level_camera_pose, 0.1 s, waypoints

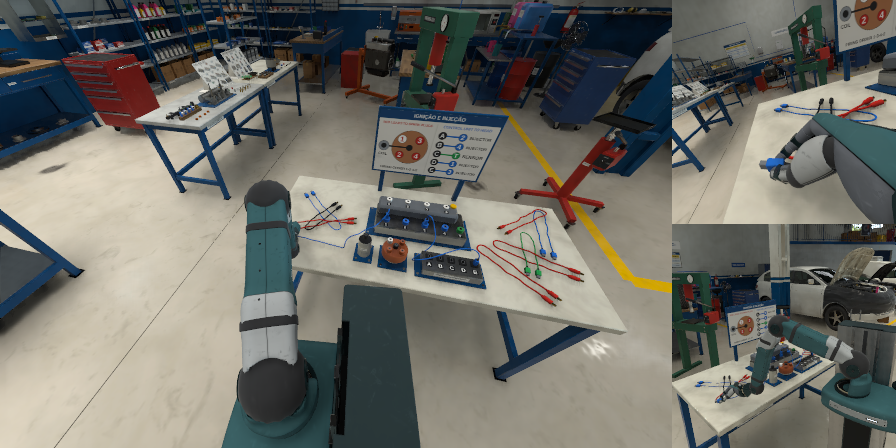R -237 776 748, -64 56 52, 63 0 77, 1, tips 13 36 125, 16 58 126, 7 45 62. Base. Head -85 45. Camera 1628, 0 71 71, 100 0 0
R441694437436556552563500577001t500500500i500500500m500500500 B500500500 E500500

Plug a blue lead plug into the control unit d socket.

R441694437436556553563500577000t503517495i503482493m500499501 E499500
